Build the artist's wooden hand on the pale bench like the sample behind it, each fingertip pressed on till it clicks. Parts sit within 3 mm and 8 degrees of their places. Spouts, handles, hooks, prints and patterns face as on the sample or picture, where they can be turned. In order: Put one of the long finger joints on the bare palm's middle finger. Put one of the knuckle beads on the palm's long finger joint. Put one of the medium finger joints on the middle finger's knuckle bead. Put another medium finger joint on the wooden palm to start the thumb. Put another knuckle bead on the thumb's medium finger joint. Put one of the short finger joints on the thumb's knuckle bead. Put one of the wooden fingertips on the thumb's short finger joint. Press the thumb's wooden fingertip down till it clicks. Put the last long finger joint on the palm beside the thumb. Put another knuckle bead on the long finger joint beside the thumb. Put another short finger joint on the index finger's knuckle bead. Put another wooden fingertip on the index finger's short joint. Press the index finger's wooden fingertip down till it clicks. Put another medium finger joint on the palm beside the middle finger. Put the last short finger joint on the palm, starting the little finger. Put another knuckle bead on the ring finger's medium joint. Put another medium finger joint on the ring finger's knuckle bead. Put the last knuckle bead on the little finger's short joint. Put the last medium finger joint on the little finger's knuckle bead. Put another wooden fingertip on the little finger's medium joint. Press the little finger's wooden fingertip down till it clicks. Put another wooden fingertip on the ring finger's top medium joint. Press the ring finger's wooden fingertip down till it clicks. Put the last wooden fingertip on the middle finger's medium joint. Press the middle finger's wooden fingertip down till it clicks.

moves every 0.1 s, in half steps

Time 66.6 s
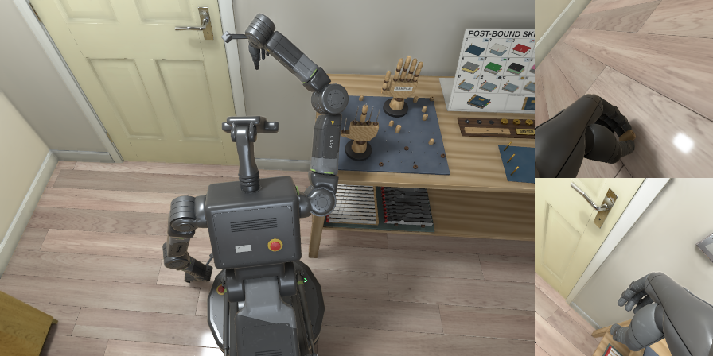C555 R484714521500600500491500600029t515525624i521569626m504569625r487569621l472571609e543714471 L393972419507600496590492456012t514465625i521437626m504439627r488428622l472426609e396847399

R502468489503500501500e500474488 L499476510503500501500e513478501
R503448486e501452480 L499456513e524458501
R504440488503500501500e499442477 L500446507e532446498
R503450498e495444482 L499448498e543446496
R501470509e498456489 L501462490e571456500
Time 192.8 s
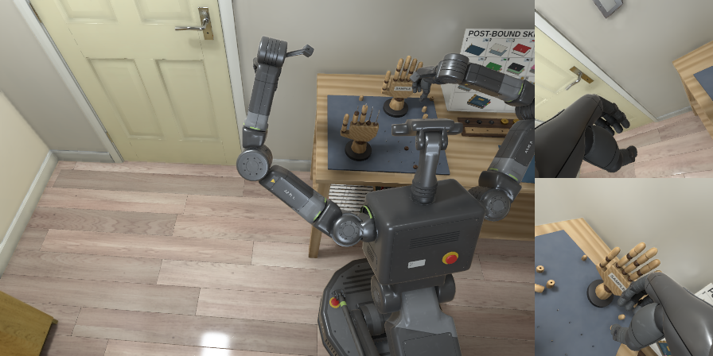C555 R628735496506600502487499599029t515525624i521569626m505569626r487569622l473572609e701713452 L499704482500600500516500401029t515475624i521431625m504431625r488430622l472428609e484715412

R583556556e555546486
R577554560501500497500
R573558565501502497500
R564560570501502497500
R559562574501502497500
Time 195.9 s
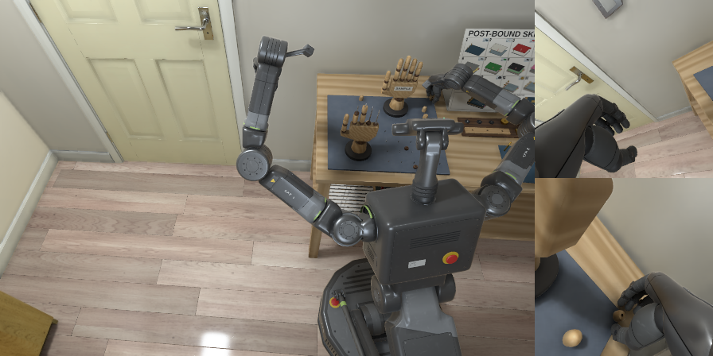C555 R661777535512599501489500599029t515525624i521569626m505569626r487569622l473572609e713736453 L499704482500600500516500401029t515475624i521431625m504431625r488430622l472428609e484715412

Rt501508500i500496500m499495500
Rm499496501
Rt501508500m499496501
Rt501506500i500496500m500496501
Ri500496500m500496500
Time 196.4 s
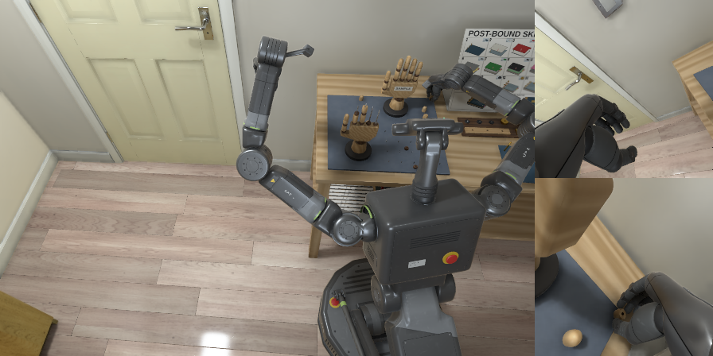C555 R661777535512599501489500599017t516533624i521565626m503565627r487569622l473572609e713736453 L499704482500600500516500401029t515475624i521431625m504431625r488430622l472428609e484715412

Rm500495499
Rt500504500i500496500m500494499
Rt500505499i500496500
Rt499507498m501495499
Rt499506498i500496500m501494498
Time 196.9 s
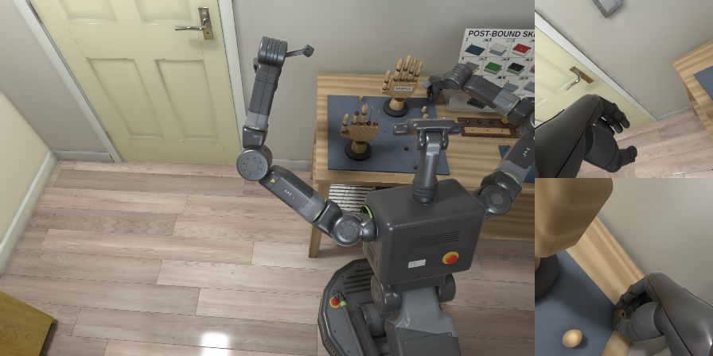C555 R661777535512599501489500599010t516536625i522561627m503559627r487569622l473572609e713736453 L499704482500600500516500401029t515475624i521431625m504431625r488430622l472428609e484715412

Rt498505498
Ri500495499
Rt497506498i500496499
hold
hold
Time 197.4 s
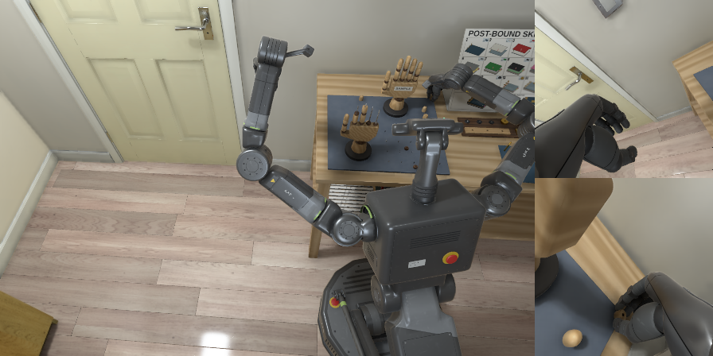C555 R661777535512599501489500599009t515535625i522559627m504559627r487569622l473572609e713736453 L499704482500600500516500401029t515475624i521431625m504431625r488430622l472428609e484715412

hold
R501490497
R501478497
R498458497
R496442493
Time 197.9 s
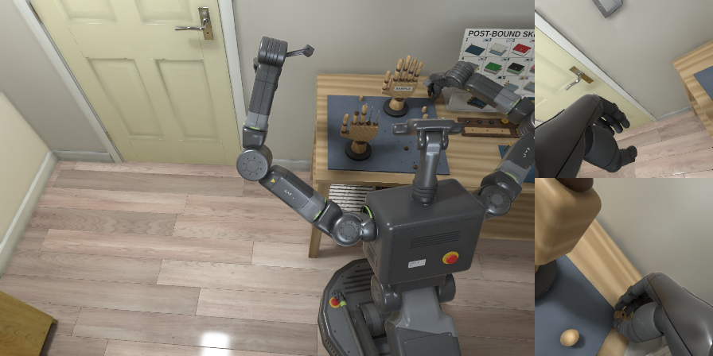C555 R661774535512599501489500599009t514535625i522559627m504559627r487569622l473572609e712735453 L499704482500600500516500401029t515475624i521431625m504431625r488430622l472428609e484715412

R493424485
R487412473500502500500
R477406457
R469406444499502503500
R462414434
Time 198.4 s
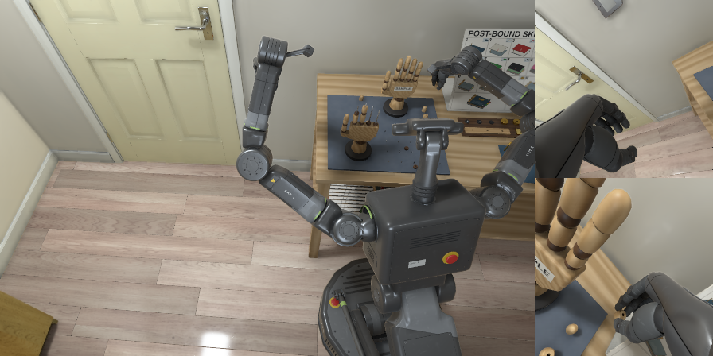C555 R656753527511599501490500600009t514535625i522559627m504559627r487569622l473572609e711727452 L499704482500600500516500401029t515475624i521431625m504431625r488430622l472428609e484715412

R455422427499502503500
R447430425499502503500e481456493
R442434425499502503500
R439436427499502503500
R435438432
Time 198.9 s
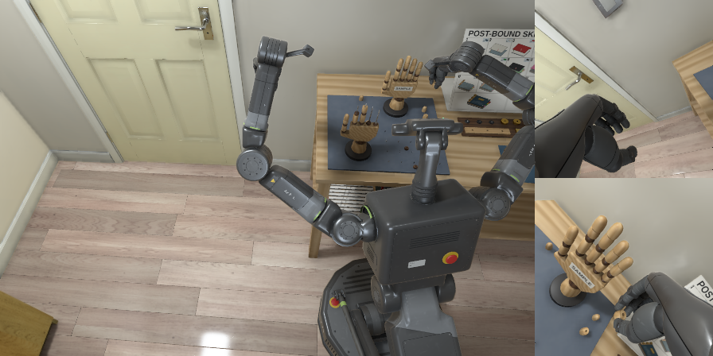C555 R643735509509600501492500600009t514535625i522559627m504559627r487569622l473572609e706716450 L499704482500600500516500401029t515475624i521431625m504431625r488430622l472428609e484715412

R427438435499500503500
R423440440498500504500
R419444445498500504500e439448501
R416446447499500503500
R413448449499500503500
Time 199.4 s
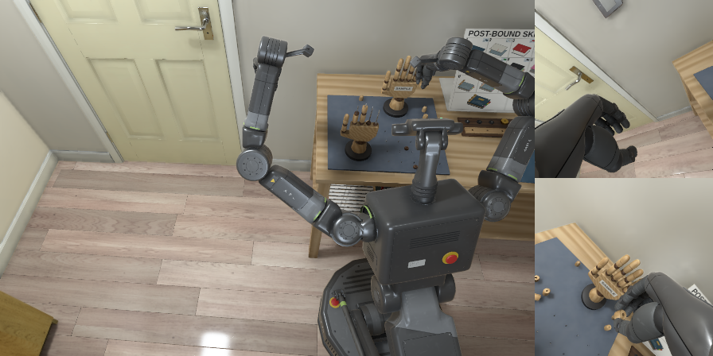C555 R624722495507600500493500600009t514535625i522559627m504559627r487569622l473572609e691703450 L499704482500600500516500401029t515475624i521431625m504431625r488430622l472428609e484715412

R410452453500500504500
R407460455500500504500
R404466455
R401476457499500503500
R399486458500500504500
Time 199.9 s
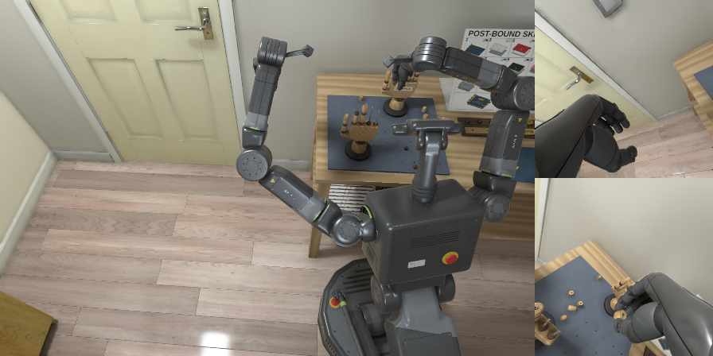C555 R597711483504600500493500600009t514535625i522559627m504559627r487569622l473572609e670693449 L498704482500600500516500401029t515475624i521431625m504431625r488430622l472428609e484715412

R399498461499498506500e414480489
R397506462
R406514465500500504500
R418522469500500504500
R444524479
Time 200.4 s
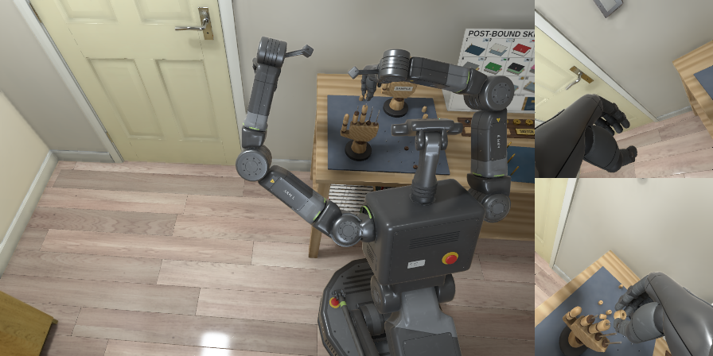C555 R572713474501600500492500600009t514535625i522559627m504559627r487569622l473572609e649690447 L498704482500600500516500401029t515475624i521431625m504431625r488430622l472428609e484715412

R471522488
R491512494
hold
R502498499
hold
hold
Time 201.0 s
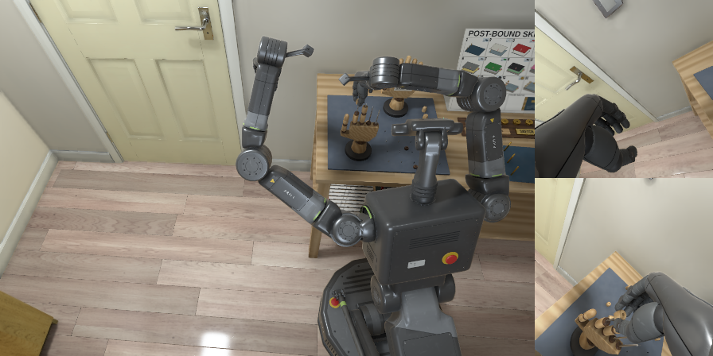C555 R567717472500600500492500600009t514535625i522559627m504559627r487569622l473572609e645691447 L498704482500600500516500401029t515475624i521431625m504431625r488430622l472428609e484715412

hold
R506498498
hold
hold
hold
R503502498503500501500
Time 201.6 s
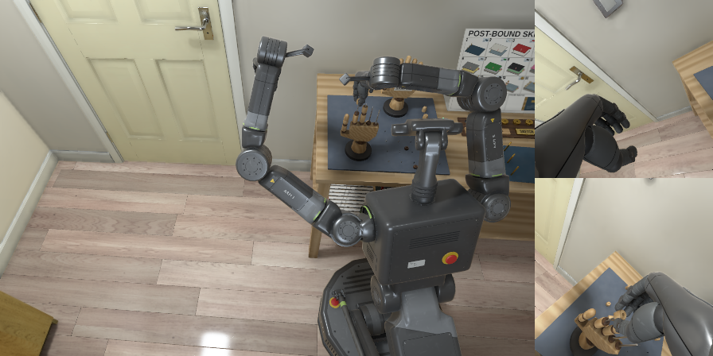C555 R567717472500600500492500600009t514535625i522559627m504559627r487569622l473572609e646691447 L498704482500600500516500401029t515475624i521431625m504431625r488430622l472428609e484715412

R504506495506500501500
R505508497
R503508498503500501500
R502510499
R501510497
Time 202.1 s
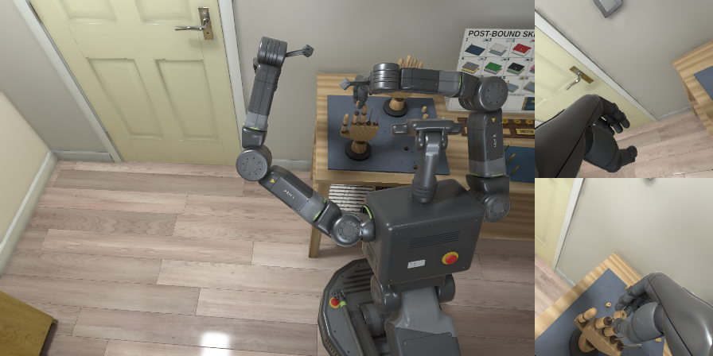C555 R568719472500600503492497600009t514535625i522559627m504559627r487569622l473572609e647691448 L498704482500600500516500401029t515475624i521431625m504431625r488430622l472428609e484715412

hold
R503500498
hold
hold
R502510499
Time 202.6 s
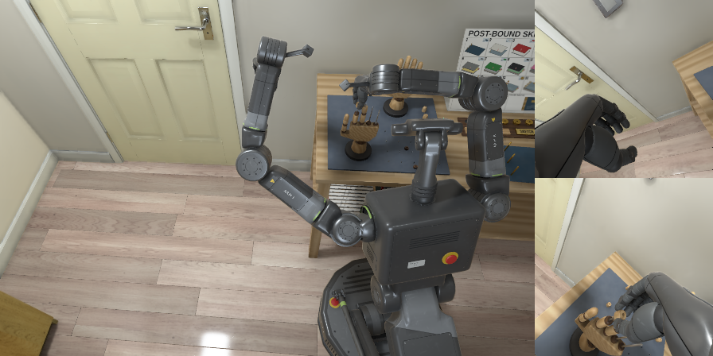C555 R568720472500600503492497600009t514535625i522559627m504559627r487569622l473572609e647691448 L498704482500600500516500401029t515475624i521431625m504431625r488430622l472428609e484715412

R502522499
R502528499
R503526498
R503516498
hold
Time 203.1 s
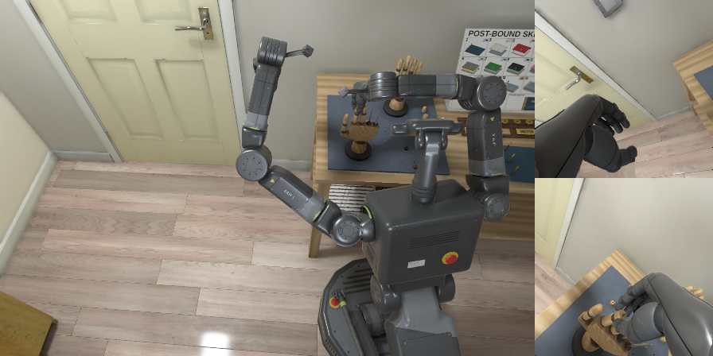C555 R568726472500600503492497600009t514535625i522559627m504559627r487569622l473572609e648693450 L498704482500600500516500401029t515475624i521431625m504431625r488430622l472428609e484715412

hold
hold
Rt499501500i500499500m500497499
R502496499t501500500i500500501m500499500
R502488499t500499500i500501500m500501500r500501500l500501500
R503478498t500499500i500502500m500502500r500502500l500502500
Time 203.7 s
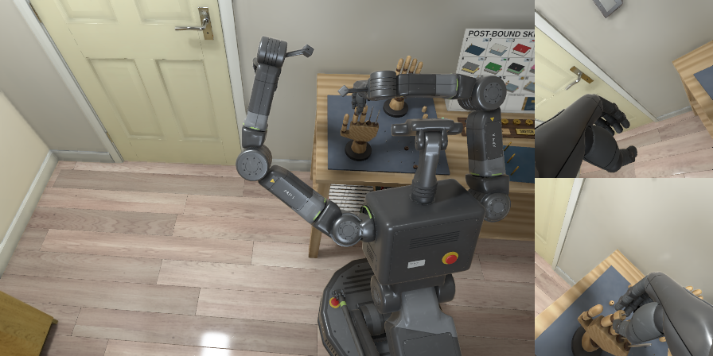C555 R567725472500600503492497600012t514533625i522560627m504559627r487570622l473572609e648693450 L498704482500600500516500401029t515475624i521431625m504431625r488430622l472428609e484715412

R503466498t500498500i500503499m500503500r500503500l500503500
R505458497t500498500m500503500r500504500l500504500
R515460497500498500500t500493499i499508499m500508499r500508500l500508500
R531468497500494500500t501492499i499508499m500508499r500508500l500508500
R563484498500488500500t501495500i499506499r500504500l500504500
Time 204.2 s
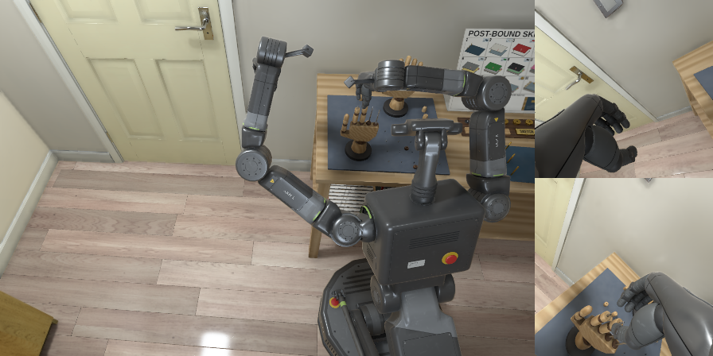C555 R571716472500600503489497599028t515526624i521569626m504568626r487579622l472581609e649691448 L498704482500600500516500401029t515475624i521431625m504431625r488430622l472428609e484715412

R590500497498484501500i500502499r500499500l500499500
R606518498498480501500r500496500l500497500e616524521
R609530499500480500500r500495500l500496500
R605542501499478498500i500499500m500499499r500495500l500496500
R601550502499478498500r500496499l500496500
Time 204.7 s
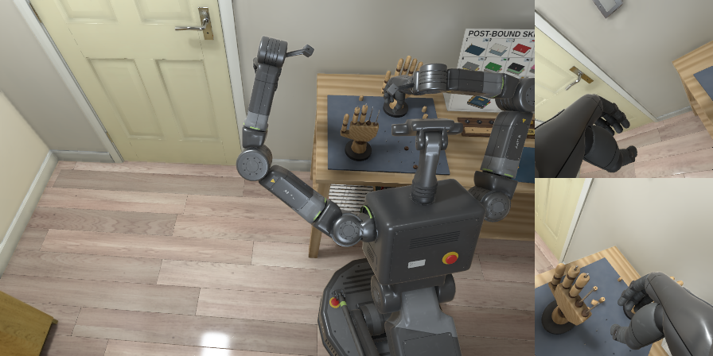C555 R595722472499600502474498596030t515525625i522569625m504569626r487574622l472577609e678698452 L499704482500600500516500401029t515475624i521431625m504431625r488430622l472428609e484715412

R596558505497478499500r500496500l500496500
R595566508497478499500r500497500l500496500
R589568509499478498500l500497500e603576491
R587572510500478500500e597576478
R586574509500478500500e594580468
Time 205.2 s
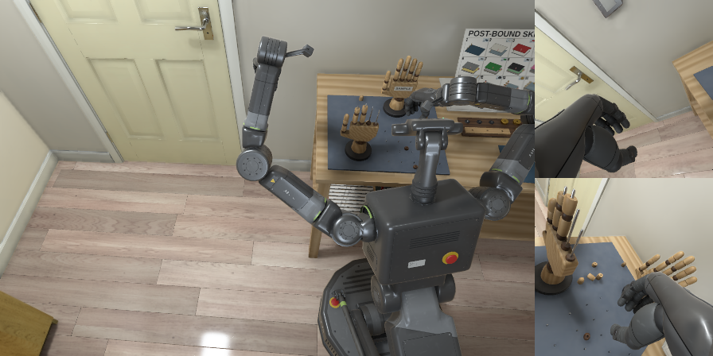C555 R620742474499600501454499589029t515525625i521568625m504568625r487570622l472572609e705716451 L499704482500600500516500401029t515475624i521431625m504431625r488430622l472428609e484715412

R586576509497480499500e593584459
R585578510499480498500
R582576509499478498500
R575576509500480500500
R568572509500482500500
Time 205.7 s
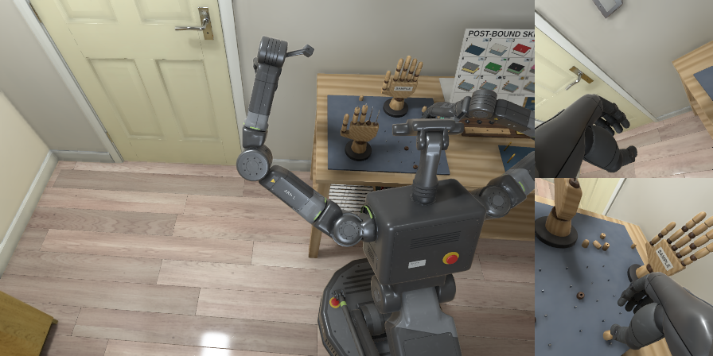C555 R641762477499600500438499579029t515525625i521568625m504568625r487570622l472572609e726737437 L499704482500600500516500401029t515475624i521431625m504431625r488430622l472428609e484715412

R548558505500488500500
R529544500499492498500
R512522500
hold
hold
R499498498
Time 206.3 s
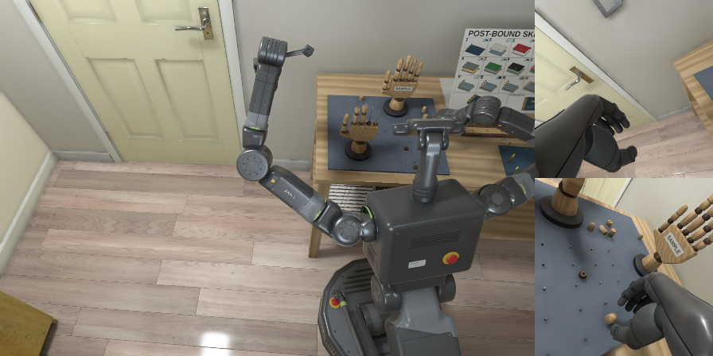C555 R646770478500600500434500575029t515525625i521568625m504568625r487570622l472572609e732744429 L499704482500600500516500401029t515475624i521431625m504431625r488430622l472428609e484715412

R499500498
R499512498
R499524498
R501530497
R502528499
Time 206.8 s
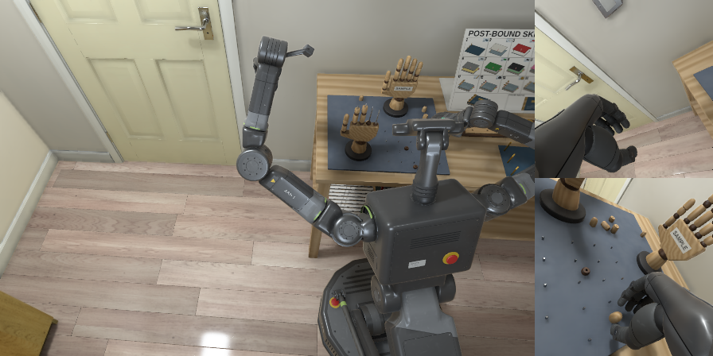C555 R646774478500600500434500575029t515525625i521568625m504568625r487570622l472572609e732745429 L499704482500600500516500401029t515475624i521431625m504431625r488430622l472428609e484715412

R501518497
hold
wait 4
R499498498
R497498499
hold
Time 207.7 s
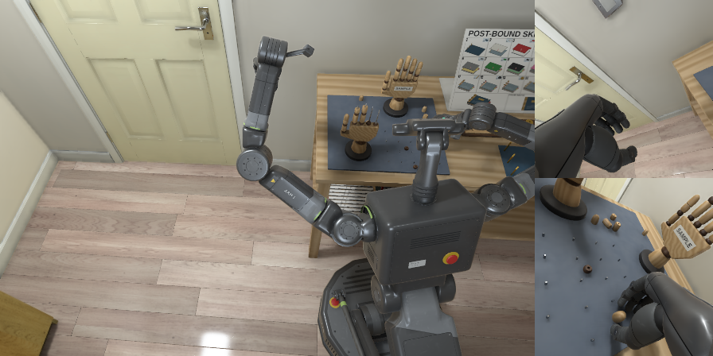C555 R646777478500600500434500575029t515525625i521568625m504568625r487570622l472572609e732746428 L499704482500600500516500401029t515475624i521431625m504431625r488430622l472428609e484715412

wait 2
Rt501509500i500496501m500496501
hold
Rt501510500m500496501
Ri500496500m500496500
Ri500496500m500496500
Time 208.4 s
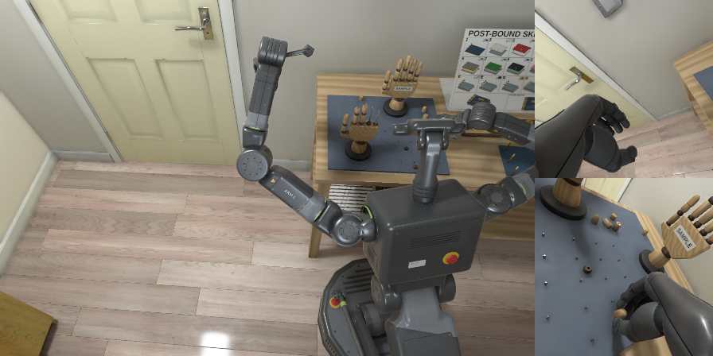C555 R646777478500600500434500575014t516535625i521564626m504564626r487570622l472572609e732746429 L499704482500600500516500401029t515475624i521431625m504431625r488430622l472428609e484715412

Rm500496500
Rt500501499i500496500m500496500
Rt499499499m500496500
Rt498498499i500496500m500496500
Rt498502499i500496499m500496500
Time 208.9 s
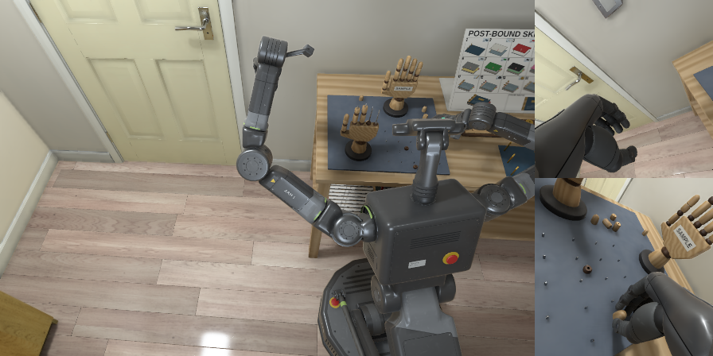C555 R646776478500600500434500576011t516534625i522561627m504559626r487570622l472572609e732746429 L499704482500600500516500401029t515475624i521431625m504431625r488430622l472428609e484715412

Rt499507498i499496499m500495500
Rt500512497m501495499
hold
hold
Rt499505500
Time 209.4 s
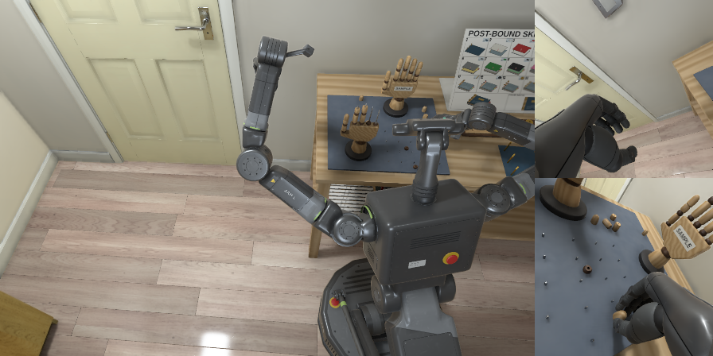C555 R646776478500600500434500576009t515534624i521559627m504558628r487570622l472572609e732746429 L499704482500600500516500401029t515475624i521431625m504431625r488430622l472428609e484715412

Rt499507499
Rt499510498
Rt499513496
hold
Rt498512497
